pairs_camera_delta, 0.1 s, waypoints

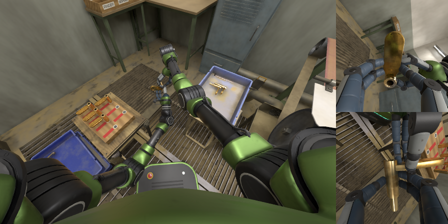R -43 -197 833, -42 69 59, -82 -1 -58, 21, tips 0 -19 145, 12 19 146, -12 19 146. L -59 -163 800, -35 -77 53, 40 -63 -66, 27, tips 0 22 144, 12 -23 146, -12 -21 147. Base. Head -4 58. Camera 1283, 0 -53 -85

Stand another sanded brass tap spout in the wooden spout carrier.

R: position x=+0 y=-1 z=-2 rotation rx=-0.2 ry=+0.0 rz=+0.0 grip=-15 thumb thumb_x=+0 thumb_y=+21 thumb_z=-9 index index_x=+0 index_y=-17 index_z=-7 middle middle_x=+0 middle_y=-16 middle_z=-6 | L: position x=-1 y=+1 z=-1 rotation rx=+0.0 ry=-0.1 rz=+0.1 grip=-15 thumb thumb_x=+0 thumb_y=-31 thumb_z=-15 index index_x=+0 index_y=+25 index_z=-10 middle middle_x=+0 middle_y=+27 middle_z=-12 | base forward=+24 left=-22 turn_left=+0.6 | head pan=-0.9 tilt=-0.3
